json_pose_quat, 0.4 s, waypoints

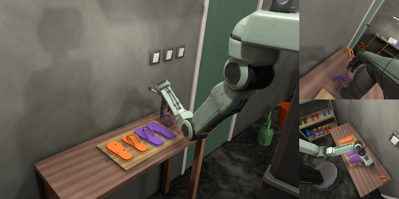R 615 -408 876, 14 -2 -99, -3 -100 2, 64, tips 19 14 149, 31 98 150, 8 98 150, -13 48 80. Camera -122 769 1616, 54 -73 -43, -79 -62 5
{"arm": {"position": [0.615, -0.408, 0.876], "rotation": [0.009, 0.998, -0.012, 0.068], "gripper": 0.064, "thumb": [0.019, 0.014, 0.149], "index": [0.031, 0.098, 0.150], "middle": [0.008, 0.098, 0.150], "ring": [-0.013, 0.048, 0.080]}}

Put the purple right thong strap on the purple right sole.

{"arm": {"position": [0.615, -0.408, 0.856], "rotation": [0.010, 0.998, -0.005, 0.067], "thumb": [0.019, 0.015, 0.149], "ring": [-0.013, 0.048, 0.079]}}
